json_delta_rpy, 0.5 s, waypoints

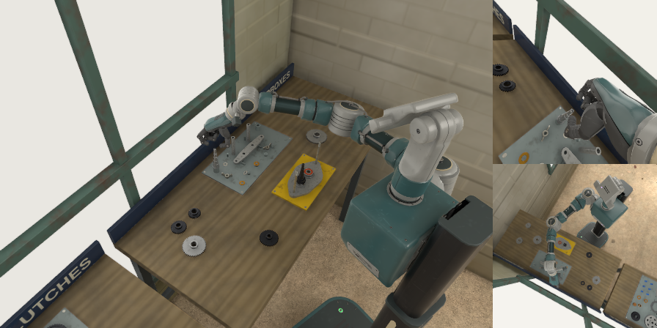R 673 143 135, -10 16 -98, 71 70 4, 23, tips 17 21 107, 16 73 108, 6 44 74, -10 40 66, -21 39 60. Base. Camera -183 626 1091, 55 -40 -73, -59 -81 0

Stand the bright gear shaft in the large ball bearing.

{"arm": {"position": {"x": 1.6, "y": -1.2, "z": -6.0}, "rotation": {"roll": 0.0, "pitch": -0.4, "yaw": -0.3}, "grip": 0.23, "thumb": {"thumb_x": 0.4, "thumb_y": -0.8, "thumb_z": -0.1}, "index": {"index_x": 0.0, "index_y": 0.4, "index_z": 0.8}, "middle": {"middle_x": 0.0, "middle_y": 0.0, "middle_z": 0.1}, "ring": {"ring_x": 0.0, "ring_y": -0.1, "ring_z": -0.1}, "little": {"little_x": 0.2, "little_y": 0.0, "little_z": 0.1}}, "base": {"forward": -0.1, "left": -0.4, "turn_left": 0.0}}
